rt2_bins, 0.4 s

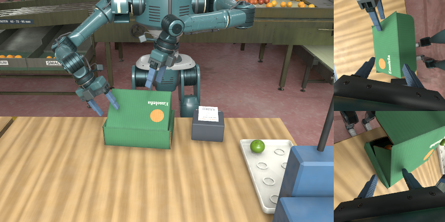R 488 -259 123, 4 50 -87, 30 82 49, 68. L 486 -87 229, 1 -31 -95, -87 47 -16, 77. Base. Camera 1518 -134 692, -87 8 -49, 9 100 1

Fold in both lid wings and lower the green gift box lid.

0 128 128 128 128 128 128 98 116 114 120 139 147 180 77 128 128 128
